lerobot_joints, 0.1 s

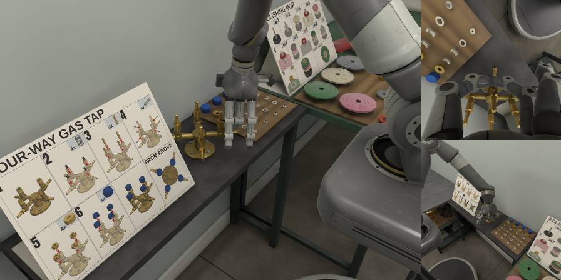R joints -21 37 -42 120 -119 -45 1, 523 -95 88, 7 7 -99, -70 71 0, 0, tips 0 -11 157, 30 95 176, 0 6 159, -30 106 172. Torso joints 754. Base. Camera 8 666 727, 49 -62 -61, -79 -62 0
{"j1.pos": -21.4, "j2.pos": 36.5, "j3.pos": -42.2, "j4.pos": 120.3, "j5.pos": -118.6, "j6.pos": -45.0, "j7.pos": 1.3, "grip.pos": 0, "thumb_x.pos": 0.0, "thumb_y.pos": -11.1, "thumb_z.pos": 157.0, "index_x.pos": 30.3, "index_y.pos": 94.5, "index_z.pos": 176.2, "middle_x.pos": 0.0, "middle_y.pos": 6.2, "middle_z.pos": 159.3, "ring_x.pos": -30.3, "ring_y.pos": 106.0, "ring_z.pos": 171.6, "t1.pos": 754.4, "forward.pos": 0.0, "left.pos": 0.0, "turn_left.pos": 0.0}

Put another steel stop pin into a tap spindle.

{"j1.pos": -21.7, "j2.pos": 35.9, "j3.pos": -42.5, "j4.pos": 120.5, "j5.pos": -119.3, "j6.pos": -44.8, "j7.pos": 0.1, "grip.pos": 0, "thumb_x.pos": 0.0, "thumb_y.pos": -3.9, "thumb_z.pos": 153.1, "index_x.pos": 30.3, "index_y.pos": 94.6, "index_z.pos": 176.1, "middle_x.pos": 0.0, "middle_y.pos": -6.4, "middle_z.pos": 151.9, "ring_x.pos": -30.3, "ring_y.pos": 108.0, "ring_z.pos": 170.6, "t1.pos": 754.5, "forward.pos": 0.1, "left.pos": 0.0, "turn_left.pos": 0.0}
